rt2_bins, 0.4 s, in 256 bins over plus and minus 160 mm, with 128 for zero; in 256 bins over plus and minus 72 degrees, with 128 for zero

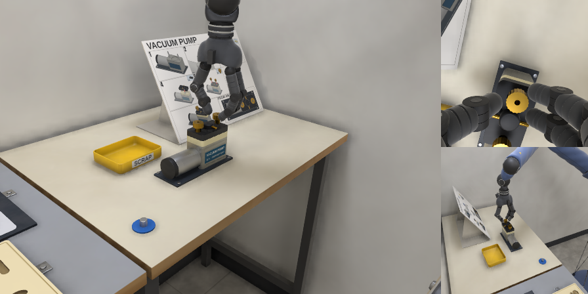R 806 -156 134, 1 0 -100, -88 -48 -1, 26, tips 0 -25 177, 15 24 178, -15 24 178. Base. Camera 71 351 444, 74 -53 -42, -56 -83 5

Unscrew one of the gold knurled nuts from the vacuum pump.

0 128 126 129 128 129 52 211 128 128 128 128 128 128 128 128 128 128 128 128
